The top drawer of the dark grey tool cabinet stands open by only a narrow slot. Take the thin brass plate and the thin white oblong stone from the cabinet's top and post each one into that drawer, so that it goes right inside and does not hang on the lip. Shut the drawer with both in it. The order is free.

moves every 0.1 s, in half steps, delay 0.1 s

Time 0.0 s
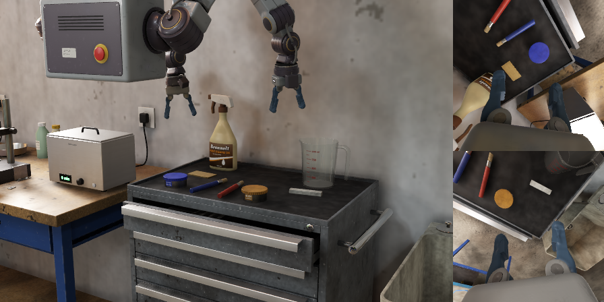C513 R545555632506599511596491528072e507450626 L466567683510599491401510491072e417474703

hold
B499504500
B498514500
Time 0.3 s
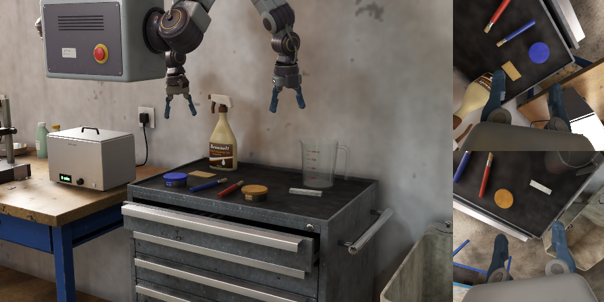C513 R545555632506599511596491528072e507450626 L466567683510599491401510491072e417474703

B496529500
B495543500
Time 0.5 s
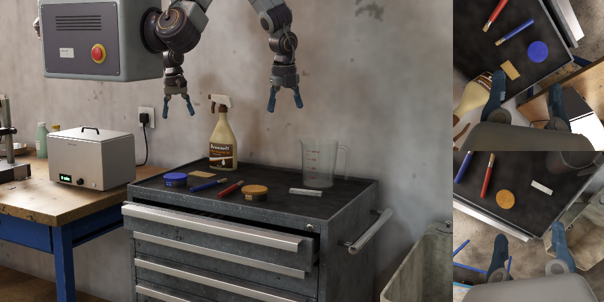C513 R542554633506599511596491528072e505450626 L463567684510599491401510491072e415474704

B493553499
B492560499
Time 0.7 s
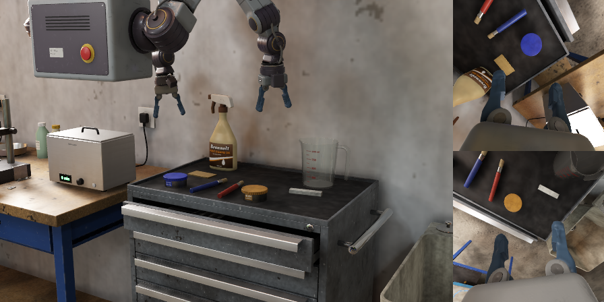C513 R533555638506599511596491528072e497450630 L454567688510599491401509491072e407474707

B491563499
B492562500
